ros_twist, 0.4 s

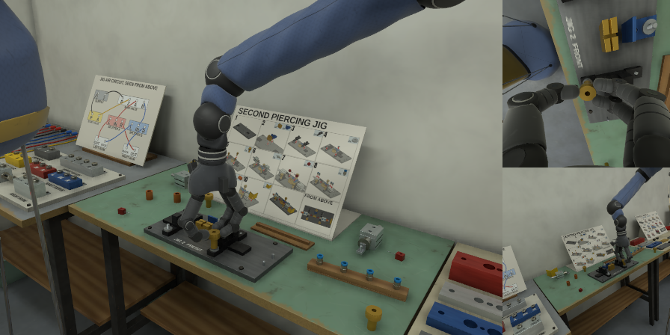R 459 -305 59, -1 0 -100, 81 -59 -1, 20, tips 0 -22 159, 15 20 160, -15 21 160. Base. Camera -317 -604 521, 91 25 -34, 27 -96 2

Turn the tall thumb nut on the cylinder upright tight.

twist: {linear: {x: 0.003, y: 0.001, z: 0.001}, angular: {x: -0.01, y: -0.01, z: -0.98}}
gripper: {position: 0.018}
thumb: {thumb_x: 0.000, thumb_y: -0.002, thumb_z: -0.002}
index: {index_x: 0.000, index_y: -0.005, index_z: -0.002}
middle: {middle_x: 0.000, middle_y: 0.002, middle_z: -0.001}
cmd_vel: {linear: {x: 0.000, y: 0.000}, angular: {z: 0.000}}
